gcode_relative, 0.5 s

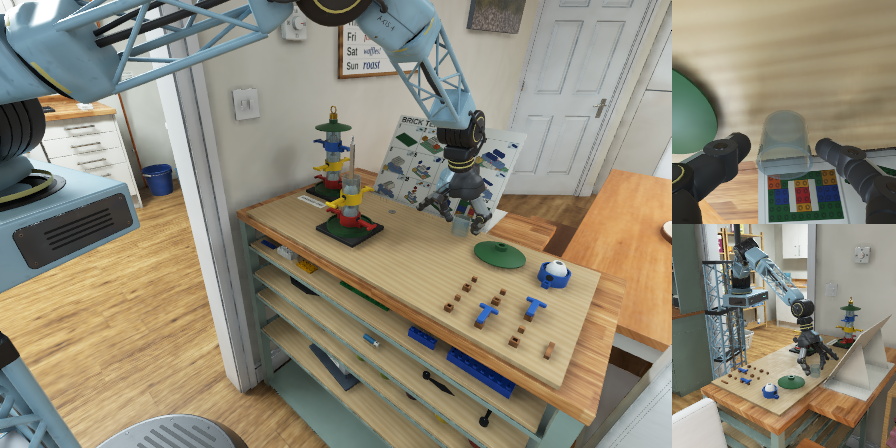R 764 -579 51, 26 -15 -96, 50 86 0, 63, tips 0 -45 176, 30 124 157, 0 42 178, -30 125 157. Camera -103 -609 471, 79 38 -48, 44 -90 1

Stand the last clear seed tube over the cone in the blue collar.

G91 G1 X0.0 Y0.0 Z0.0 A0.0 B0.0 C0.0 S28.4
M100 (thumb) 0.0 26.3 -7.0
M100 (index) 0.0 -7.2 6.2
M100 (middle) 0.0 -36.6 -12.0
M100 (ring) 0.0 -7.9 6.7
